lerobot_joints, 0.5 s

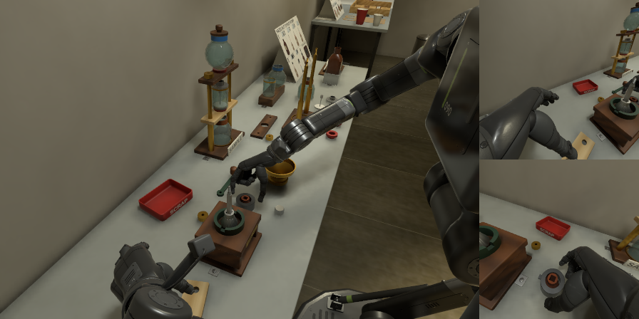R joints 29 41 -60 103 16 -47 80, 454 -113 43, 5 42 -91, 99 -12 -1, 49, tips 15 3 125, 15 90 126, 6 44 74, -10 40 66, -22 38 59. L joints 25 39 -13 83 84 -62 -14, 518 253 162, -5 -56 -83, -92 34 -17, 96, tips 15 12 123, 21 -106 124, 4 -106 125, -13 -107 122, -28 -104 102. Torso joints 329. Base. Camera 311 547 650, 20 -79 -58, -96 -26 2
{"right_j1.pos": 28.8, "right_j2.pos": 40.8, "right_j3.pos": -60.4, "right_j4.pos": 102.8, "right_j5.pos": 16.3, "right_j6.pos": -47.4, "right_j7.pos": 80.4, "right_grip.pos": 51, "right_thumb_x.pos": 14.7, "right_thumb_y.pos": 2.9, "right_thumb_z.pos": 124.5, "right_index_x.pos": 14.8, "right_index_y.pos": 89.9, "right_index_z.pos": 125.9, "right_middle_x.pos": 5.9, "right_middle_y.pos": 43.7, "right_middle_z.pos": 74.3, "right_ring_x.pos": -9.9, "right_ring_y.pos": 40.3, "right_ring_z.pos": 66.0, "right_little_x.pos": -21.5, "right_little_y.pos": 38.5, "right_little_z.pos": 59.0, "left_j1.pos": 24.6, "left_j2.pos": 38.5, "left_j3.pos": -12.6, "left_j4.pos": 82.9, "left_j5.pos": 83.9, "left_j6.pos": -62.2, "left_j7.pos": -13.7, "left_grip.pos": 100, "left_thumb_x.pos": 15.0, "left_thumb_y.pos": 12.0, "left_thumb_z.pos": 123.1, "left_index_x.pos": 21.1, "left_index_y.pos": -105.6, "left_index_z.pos": 124.2, "left_middle_x.pos": 4.0, "left_middle_y.pos": -106.2, "left_middle_z.pos": 125.3, "left_ring_x.pos": -12.6, "left_ring_y.pos": -106.9, "left_ring_z.pos": 121.5, "left_little_x.pos": -28.1, "left_little_y.pos": -104.4, "left_little_z.pos": 102.2, "t1.pos": 328.8, "forward.pos": 0.0, "left.pos": 0.0, "turn_left.pos": 0.0}

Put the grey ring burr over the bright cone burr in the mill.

{"right_j1.pos": 27.8, "right_j2.pos": 39.0, "right_j3.pos": -60.5, "right_j4.pos": 100.3, "right_j5.pos": 14.0, "right_j6.pos": -46.1, "right_j7.pos": 80.6, "right_grip.pos": 47, "right_thumb_x.pos": 14.8, "right_thumb_y.pos": 6.9, "right_thumb_z.pos": 124.5, "right_index_x.pos": 14.8, "right_index_y.pos": 87.9, "right_index_z.pos": 125.9, "right_middle_x.pos": 5.9, "right_middle_y.pos": 43.8, "right_middle_z.pos": 74.2, "right_ring_x.pos": -9.9, "right_ring_y.pos": 40.3, "right_ring_z.pos": 66.1, "right_little_x.pos": -21.3, "right_little_y.pos": 38.5, "right_little_z.pos": 59.1, "left_j1.pos": 24.6, "left_j2.pos": 38.5, "left_j3.pos": -12.6, "left_j4.pos": 82.9, "left_j5.pos": 83.9, "left_j6.pos": -62.2, "left_j7.pos": -13.7, "left_grip.pos": 100, "left_thumb_x.pos": 15.0, "left_thumb_y.pos": 11.9, "left_thumb_z.pos": 123.1, "left_index_x.pos": 21.1, "left_index_y.pos": -105.6, "left_index_z.pos": 124.2, "left_middle_x.pos": 4.0, "left_middle_y.pos": -106.2, "left_middle_z.pos": 125.3, "left_ring_x.pos": -12.6, "left_ring_y.pos": -106.9, "left_ring_z.pos": 121.5, "left_little_x.pos": -28.2, "left_little_y.pos": -104.3, "left_little_z.pos": 102.2, "t1.pos": 328.9, "forward.pos": 0.0, "left.pos": 0.1, "turn_left.pos": 0.0}
